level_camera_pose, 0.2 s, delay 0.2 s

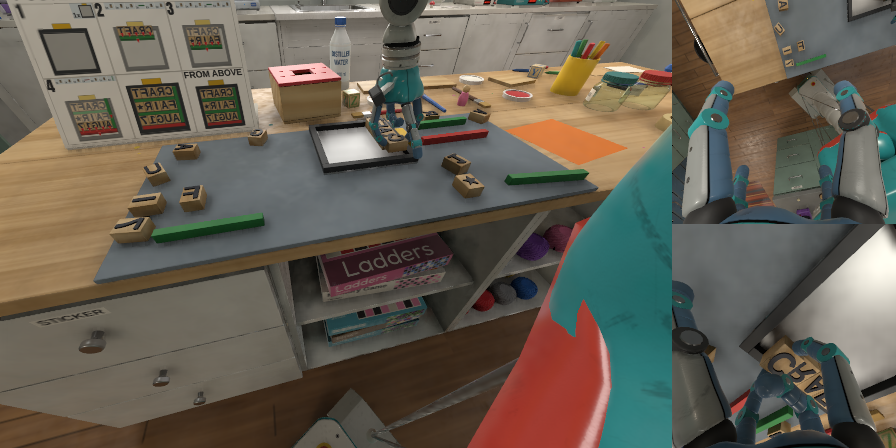R 118 228 475, 10 100 0, -22 2 98, 68, tips 0 -98 105, 22 0 124, 0 -17 79, -27 0 127. L -321 -264 182, 0 100 0, 74 0 67, 126, tips 0 73 123, 73 0 123, 0 -73 123, -73 0 123. Base. Head -42 45. Camera 276, 0 71 71, 100 0 0
R530557369510600500478502598068t500500500i500500500m500500500r500500500 L420434296500600500574500567126t500500500i500500500m500500500r500500500 B500500500 E500500

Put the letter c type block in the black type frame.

R530559369510600500478502598068t500501500i484500493r515500495
